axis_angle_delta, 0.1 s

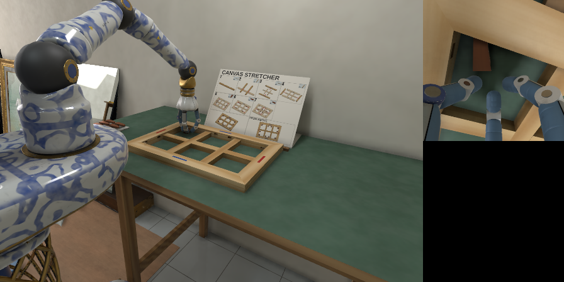R 603 50 31, -1 0 -100, -18 -98 0, 18, tips 0 -24 147, 18 10 148, -4 3 145. Base. Camera -218 -581 404, 79 49 -38, 54 -84 3

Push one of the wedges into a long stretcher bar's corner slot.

position: -0.3 -0.8 0.2; rotation: 0.03 -0.03 -1.00 2.0; gripper: 1.8; thumb: 0.0 0.3 0.0; index: -0.1 0.0 0.0; middle: -0.2 0.1 0.1
base: 0.0 0.0 0.0
